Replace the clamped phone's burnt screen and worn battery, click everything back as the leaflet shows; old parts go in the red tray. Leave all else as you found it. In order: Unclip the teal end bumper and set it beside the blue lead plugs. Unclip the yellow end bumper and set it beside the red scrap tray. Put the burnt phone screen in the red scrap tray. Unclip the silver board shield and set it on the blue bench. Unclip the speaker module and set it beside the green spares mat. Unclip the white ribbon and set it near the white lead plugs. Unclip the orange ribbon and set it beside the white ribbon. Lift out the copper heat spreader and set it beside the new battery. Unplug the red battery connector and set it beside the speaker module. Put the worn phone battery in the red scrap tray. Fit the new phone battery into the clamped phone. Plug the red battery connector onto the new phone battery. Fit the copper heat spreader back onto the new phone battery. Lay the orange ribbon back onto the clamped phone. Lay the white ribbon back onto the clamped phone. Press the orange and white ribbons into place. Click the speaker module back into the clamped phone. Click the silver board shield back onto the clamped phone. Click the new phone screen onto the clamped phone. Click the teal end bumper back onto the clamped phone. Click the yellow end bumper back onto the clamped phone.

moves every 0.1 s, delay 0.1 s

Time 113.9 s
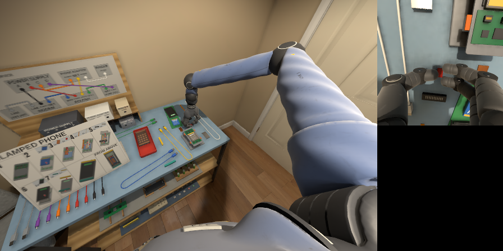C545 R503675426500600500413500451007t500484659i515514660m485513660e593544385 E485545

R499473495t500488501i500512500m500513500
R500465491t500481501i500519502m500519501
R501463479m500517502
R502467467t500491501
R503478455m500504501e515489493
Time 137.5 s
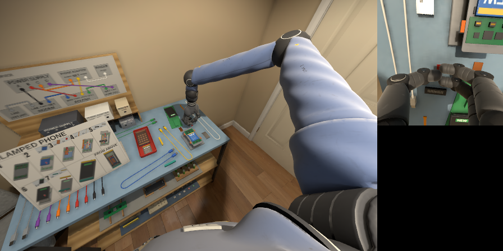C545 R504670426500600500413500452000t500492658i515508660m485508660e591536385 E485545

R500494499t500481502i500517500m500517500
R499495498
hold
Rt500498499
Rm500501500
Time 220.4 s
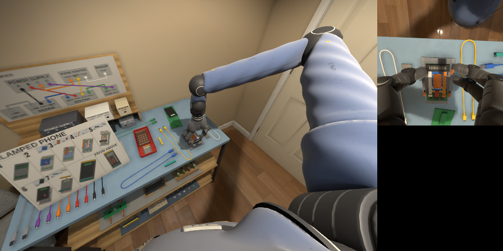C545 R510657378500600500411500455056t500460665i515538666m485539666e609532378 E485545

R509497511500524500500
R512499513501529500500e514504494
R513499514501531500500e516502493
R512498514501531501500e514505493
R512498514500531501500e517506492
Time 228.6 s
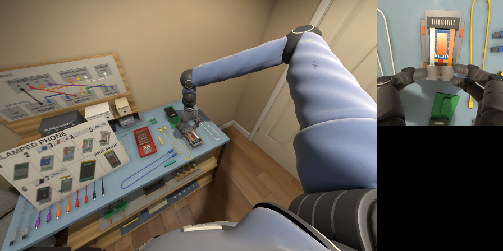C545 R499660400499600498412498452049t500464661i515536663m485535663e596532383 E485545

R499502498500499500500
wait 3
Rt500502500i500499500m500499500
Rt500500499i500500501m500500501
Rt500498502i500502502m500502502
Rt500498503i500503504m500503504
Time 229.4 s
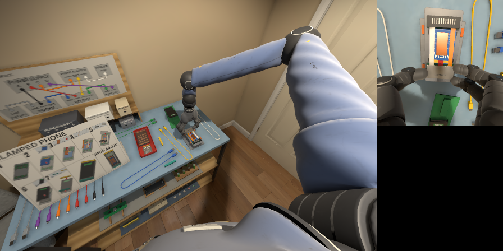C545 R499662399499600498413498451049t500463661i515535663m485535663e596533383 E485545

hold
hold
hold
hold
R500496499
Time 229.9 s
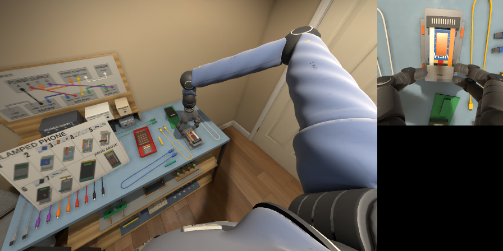C545 R499662399499600498413498451054t500462664i515539667m485538667e596533383 E485545

R500491499t500499500
R497488498t500499501
R493488496502500499500
R493492496
hold
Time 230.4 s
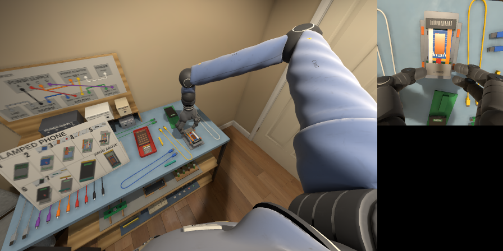C545 R497658399500600500413500451055t500460665i515539667m485538667e595531383 E485545

R499498499
hold
hold
R492500495
R486502492
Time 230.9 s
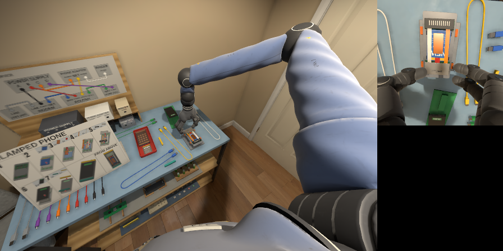C545 R497657399500600500413500451055t500460665i515539667m485538667e595530383 E485545

R485505492
R490507494501501500500e490503503
R495508496e494504502
R499508498
R499509498
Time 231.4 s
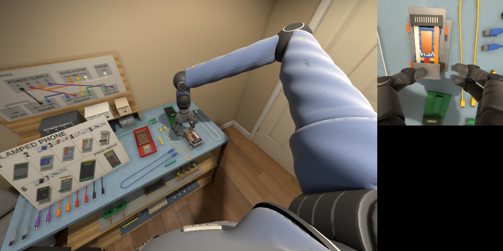C545 R492660396501600501412501452055t500460664i515539667m485538667e589531385 E485545

R499511498t500499501
R499510498t500499502
R499508498
R498502497t500499504
R499496498t500499505
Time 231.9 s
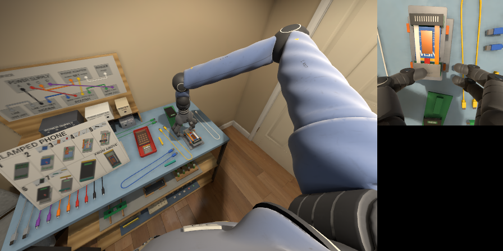C545 R492661397502600502412503452055t500461662i515539667m485538667e587532386 E485545

R504491500t500499504
R509489503t500499503
R512490505t500499500
R512493506t500501498
R507496504
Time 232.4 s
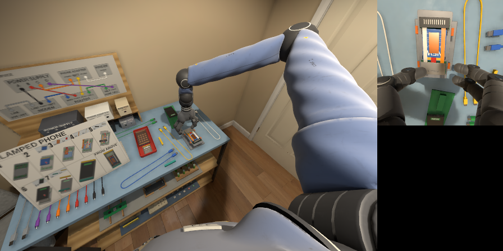C545 R496657398500600501412500452057t500459666i515539667m485538667e593530384 E485545

R502498501
hold
hold
Rt500497502i500502501m500503501
Rt500486509i500514508m500514508
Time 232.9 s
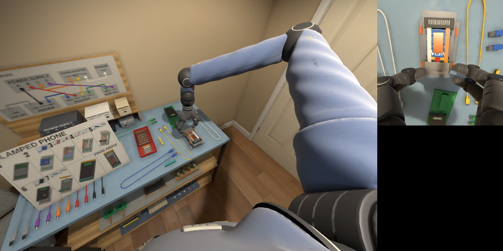C545 R497657399500600500412500452056t500460665i515539667m485538667e595530383 E485545

Rt500467514i500532513m500533513
Rt500459510i500538510m500538510
Rt500466502i500531503m500531503
hold
Rt500492499i500511499m500511499
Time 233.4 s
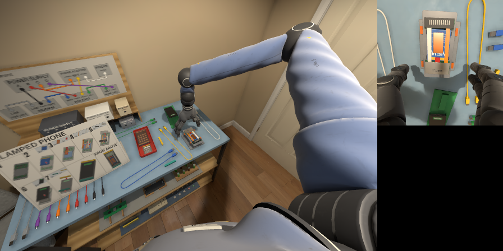C545 R497657399500600500412500452147t500413678i515582679m485583679e595530383 E485545

Rt500497499m500506499
hold
R499494500t500508500i500490500m500490500
R497485502t500512500i500488500m500488500
R495481506500494500500t500512500i500490499m500489500e495488499
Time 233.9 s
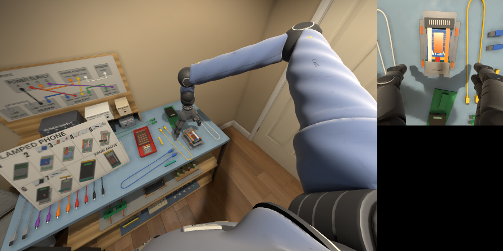C545 R497656399500600501412500452147t500414677i515584679m485584679e595530383 E485545

R492484510500483499500t500509499i500491499m500490499e492486500
R490490515500474499500t500506499i500489499m500489499e487490502
R487495519499469499500t500505500i500489500m500489500e485493503
R486497522500468500500t500506500i500488500m500488500e482495504
R486499522500468500500t500507500i500488500m500488500e481496504
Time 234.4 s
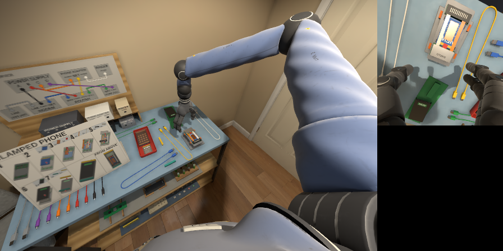C545 R492650407500600500437500422117t500427677i515567678m485566678e589524383 E485545

R486498522500468500500t500508500i500495500m500495500
R485498522500468500500t500509500i500495500m500495500
R485498522501468500500t500509500
R486499522501468500500t500499500e477494503
R486499522501468500500t500508500i500489500m500490500e476492502
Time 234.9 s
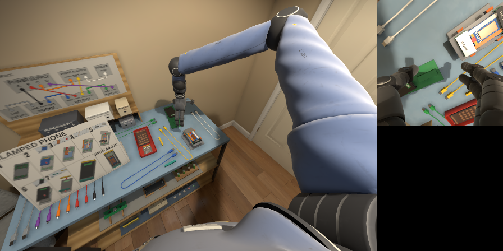C545 R486651419500600499491499400094t500440677i515557678m485556678e579521385 E485545

R486498522500468500500t500503500i500499500m500499500
R485498521500468500500t500504500i500498500m500499500
R486498522501468500500i500504500m500505500
R486498522501468500500m500503500
R486498522501468500500e477503503
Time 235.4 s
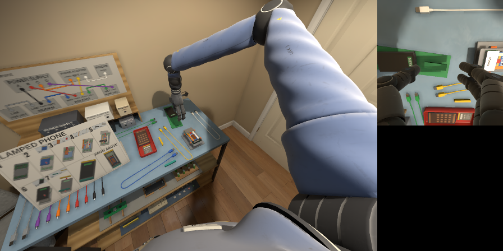C545 R479651432500600499548499412088t500443677i515554678m485554678e566517386 E485545

R485498522501468500500e479509504
R486499521500468500500
R486499521500468500500e477509503
R485498521501468500500e479511503
R486499522501468500500e476511503
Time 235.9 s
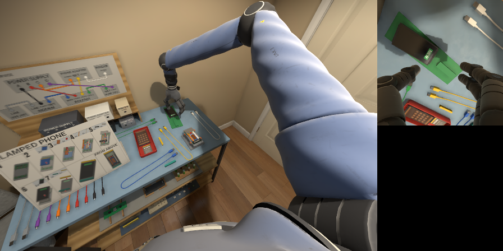C545 R472651444500600499588499453089t500443677i515555678m485555678e555518387 E485545

R486499522501468500500e475513503
R486499522501468500500e474512502
R486500520500468500500e473515502
R487501519500468500500e475514501
R488504517501468500500e477518502
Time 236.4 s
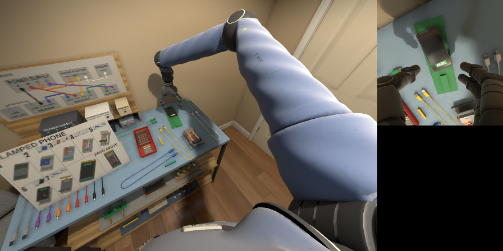C545 R465651456500600499600500510089t500443677i515555678m485555678e543523388 E485545

R489509516501472500500e477522502
R490518515501478500500e474525502
R492524512501486500500
R495524507501494500500
R497518502
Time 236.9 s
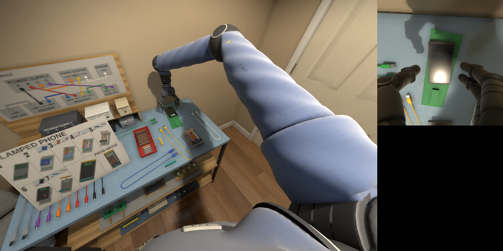C546 R461660464500600499588500548089t500443677i515555678m485555678e532532389 E485545

R499507499
hold
hold
hold
R500505496
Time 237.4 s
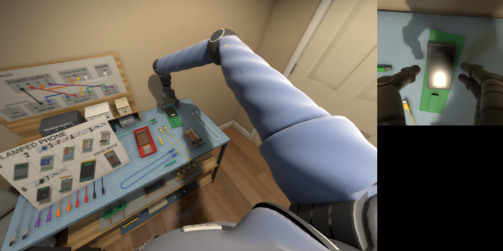C545 R460663465500600500588500548089t500443677i515555678m485555678e530535389 E485545

R501511494500499500500
R502512494
R501508497
R500506498
R499506498
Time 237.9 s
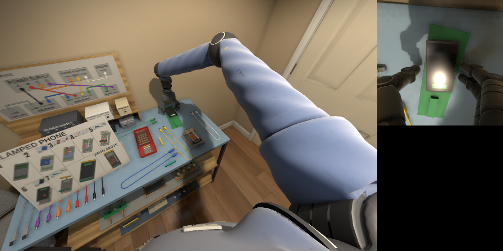C546 R461668463500600500587500548089t500443677i515555678m485555678e531537390 E485545

hold
hold
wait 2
Rt500508500i500492500m500492500
Rt500512500i500488500m500488500
Rt500512500i500488500m500488500
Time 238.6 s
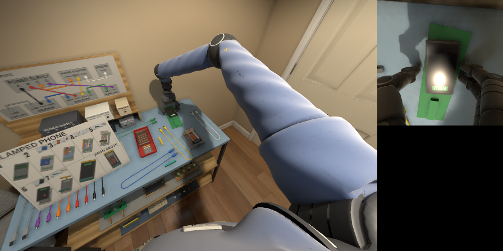C546 R461670463500600500587500548086t500445677i515553678m485554678e531538390 E485545

Rt500499500i500500499m500501500
Rt500501500i500498500m500500499
Rt500508498i500494499m500495499
Rt500516497i500486498m500487498
Ri500486499m500488499
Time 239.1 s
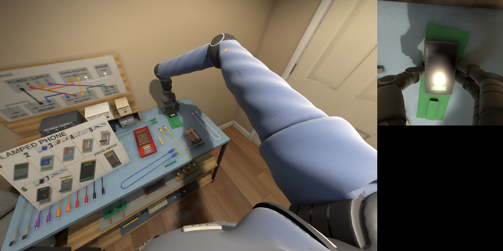C546 R461670463500600500588500548069t500455676i515547678m485545678e531538390 E485545

Rt500514498i500487499m500486499
hold
Rt500515498
Rm500487498
R499497499
R499493499
R500488499
R500484498
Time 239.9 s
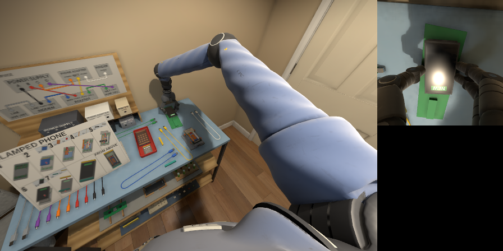C546 R461669463500600500587500548067t500455676i515545678m485544678e531538390 E485545

R500485499
R499491499
hold
hold
hold
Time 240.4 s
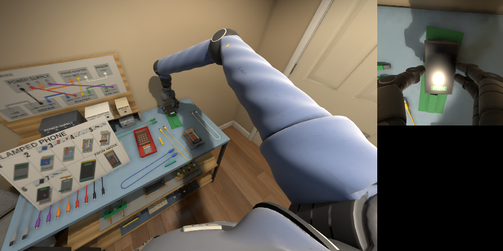C545 R461665463500600500587500548067t500455676i515545678m485544678e532535389 E485545

R501489498t500520496i500484498m500483497
R502478496500501500500t500522495i500483497m500482496
R505470490500505500500
R508470484500512499500m500482497
R511476481500521500500
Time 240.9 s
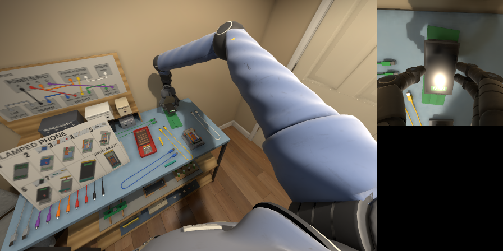C546 R462656461500600500590500544066t500455676i515544678m485544678e535530389 E485545

R511485480500528500500
R513493479499531500500
R514496476499532500500
R515498474499532500500
R515498473500532500500
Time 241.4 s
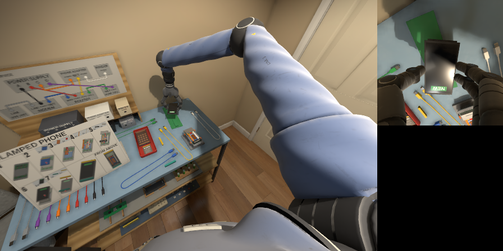C546 R469651450500600500600500493066t500455676i515544678m485544678e551528389 E485545

R516499472500532500500
R516499472499532500500
R516499473499532500500e522499498
R514499474499531500500e517493497
R514498473499531500500e519497497
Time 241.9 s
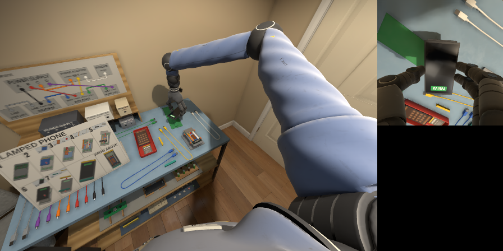C546 R477651436500600500580500440066t500455676i515544678m485544678e567530389 E485545

R516498473499532500500e521505498
R516498474500532500500e520495496
R516498474500532500500e518495496
R515498472499532500500e522501496
R516499472499532500500
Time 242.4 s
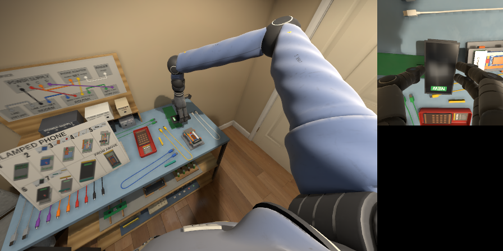C545 R485651422500600500533500406066t500455676i515544678m485544678e578527387 E485545

R516499473499532500500e523507496
R515499474499532500500e519494494
R515499474500532500500e517493494
R515498473500532500500e521500494
R515498473500532500500e523508495
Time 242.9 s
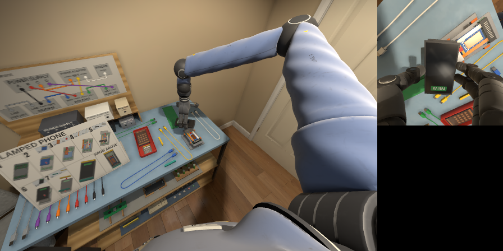C545 R493651409499600500476500403066t500455676i515544678m485544678e589526384 E485545

R516499473499532500500e523509495
R515499473499532500500e521508495
R515499473499531500500e520505494
R514500475500530500500e515493493
R512502479500528500500e512492494
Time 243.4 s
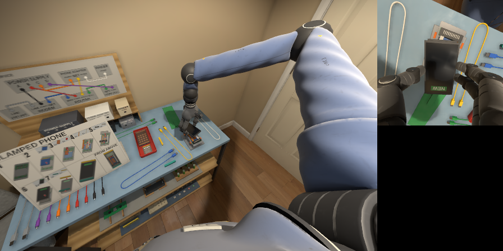C545 R501651395499600500427499432066t500455676i515544678m485544678e600529381 E485545

R508507485500519500500e508501497
R505513490499509500500e505511500
R502510495e502509501
hold
hold
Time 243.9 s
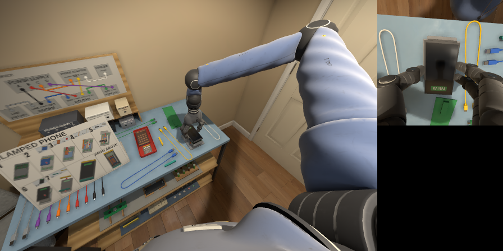C545 R504656389499600500413499451066t500455676i515544678m485544678e603529379 E485545

hold
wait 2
R499505500
R500510500
R500511499
R499508499
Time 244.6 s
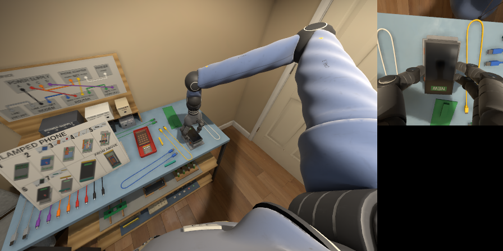C545 R504658390499600500413499451066t500455676i515544678m485544678e603530380 E485545

R499507499
R499507499
R500508499500500500500
R500510499
hold
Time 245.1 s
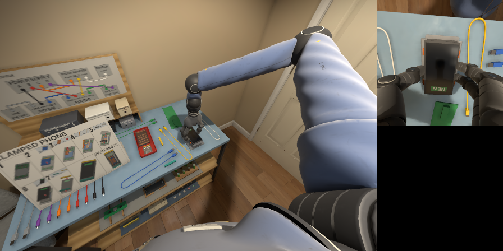C545 R504661390499600500413499451066t500455676i515544677m485543677e603533381 E485545

hold
R500503499
R500498499
R500497499
R500496499e500496499
